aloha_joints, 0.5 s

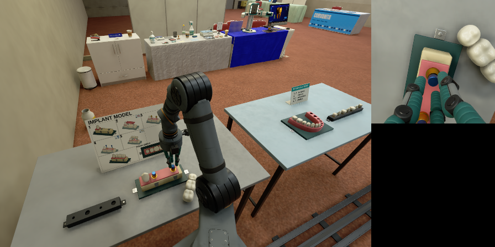R joints 37 -36 25 122 -10 39 -148, 490 -104 118, -1 0 -100, -69 -72 1, 23. Torso joints 768. Base. Camera 11 123 813, 65 -41 -64, -53 -85 0
[0.654, -0.628, 0.438, 2.135, -0.175, 0.672, -2.576, 0.18, 0.768, 0.000, 0.000, 0.000]

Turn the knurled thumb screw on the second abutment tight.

[0.657, -0.637, 0.489, 2.157, -0.152, 0.586, -2.547, 0.18, 0.768, 0.000, 0.000, 0.000]
